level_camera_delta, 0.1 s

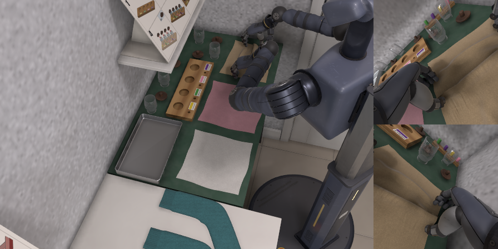R 266 1357 1548, 0 100 0, -95 0 31, 55, tips 15 11 125, 21 78 126, 4 84 125, -12 83 122, -27 84 109. L 203 1357 1347, -1 100 0, 94 1 -34, 42, tips 16 -19 124, 21 -75 126, 4 -77 125, -13 -73 122, -27 -75 109. Base. Camera 1372, -4 79 61, 100 5 0

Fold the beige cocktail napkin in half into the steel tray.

R498503500500500501486t500503500i500500499m500497500r500493500l500494500 L500501501500500500498t500499500i500501500m500502500r500504500l500504500 B500500500
